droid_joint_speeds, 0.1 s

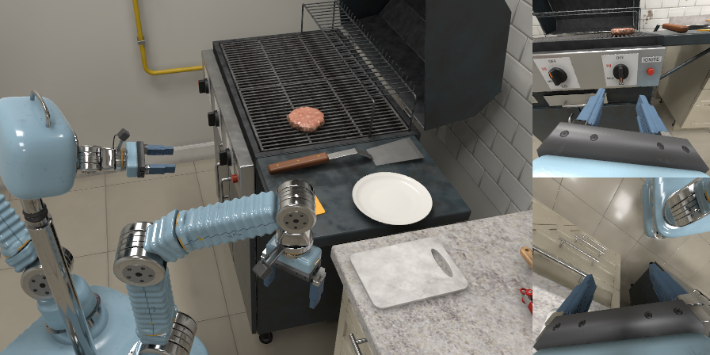R joints 68 -25 11 78 -7 109 -60, 164 -469 933, 0 0 -100, 0 100 0, 94. L joints -52 -15 -42 135 96 22 32, 467 100 825, 69 -70 -18, -72 -65 -23, 56. Torso joints 237. Camera -475 -797 1819, 66 40 -64, 52 -85 0

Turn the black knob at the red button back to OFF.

[0.00, -0.01, 0.00, 0.00, 0.00, 0.00, 0.00, 0.00, -0.01, 0.95, -0.20, -0.07, 0.98, 1.17, -0.04, 0.40, 0.000]
